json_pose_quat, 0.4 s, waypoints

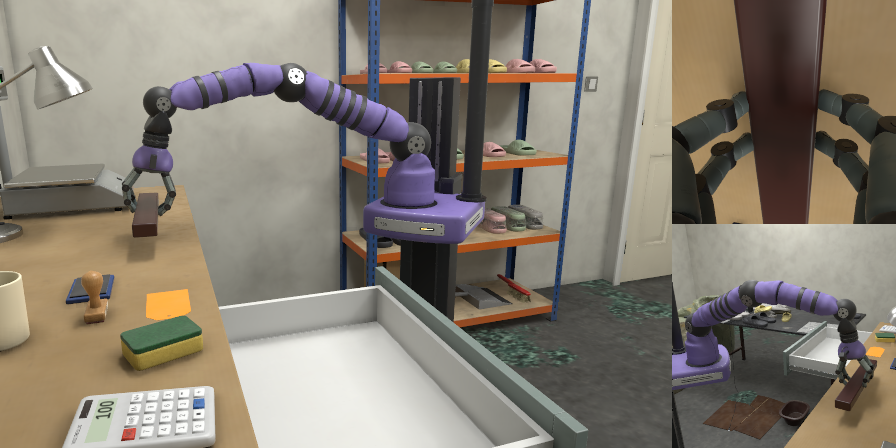R 572 -492 968, 14 -15 -98, -69 70 -21, 45, tips 18 -30 146, 18 30 146, -18 30 146, -18 -31 146. Camera 1478 477 1253, -86 -43 -26, -45 89 -1
{"arm": {"position": [0.572, -0.492, 0.968], "rotation": [0.039, -0.377, 0.920, -0.096], "gripper": 0.045, "thumb": [0.018, -0.030, 0.146], "index": [0.018, 0.030, 0.146], "middle": [-0.018, 0.030, 0.146], "ring": [-0.018, -0.031, 0.146]}}

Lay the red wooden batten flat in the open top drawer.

{"arm": {"position": [0.606, -0.350, 0.973], "rotation": [0.040, -0.377, 0.920, -0.096], "gripper": 0.030, "thumb": [0.018, -0.007, 0.138], "index": [0.018, -0.004, 0.133], "middle": [-0.018, -0.004, 0.133], "ring": [-0.018, 0.003, 0.133]}}
